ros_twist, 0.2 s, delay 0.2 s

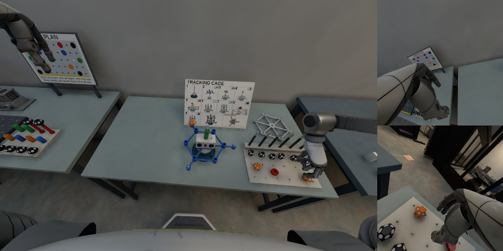R 401 -539 877, -1 0 -100, -100 -5 1, 52, tips 13 17 134, 26 85 135, 7 85 135, -10 43 71. L 503 417 1312, 0 0 -100, -87 -49 0, 35, tips 13 -16 134, 16 -87 136, 7 -47 80, -11 -43 71. Base. Camera 131 2 1485, 64 2 -77, 3 -100 0

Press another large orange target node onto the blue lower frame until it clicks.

right_twist: {linear: {x: -0.033, y: -0.064, z: -0.035}, angular: {x: 0.02, y: -0.01, z: -0.26}}
right_gripper: {position: 0.052}
right_thumb: {thumb_x: 0.000, thumb_y: 0.000, thumb_z: 0.000}
right_index: {index_x: 0.000, index_y: 0.000, index_z: 0.000}
right_middle: {middle_x: 0.000, middle_y: 0.000, middle_z: 0.000}
right_ring: {ring_x: 0.000, ring_y: 0.000, ring_z: 0.000}
left_twist: {linear: {x: 0.000, y: 0.000, z: 0.000}, angular: {x: 0.00, y: 0.00, z: 0.00}}
left_gripper: {position: 0.035}
left_thumb: {thumb_x: 0.000, thumb_y: 0.000, thumb_z: 0.000}
left_index: {index_x: 0.000, index_y: 0.000, index_z: 0.000}
left_middle: {middle_x: 0.000, middle_y: 0.000, middle_z: 0.000}
left_ring: {ring_x: 0.000, ring_y: 0.000, ring_z: 0.000}
cmd_vel: {linear: {x: 0.000, y: 0.000}, angular: {z: 0.00}}
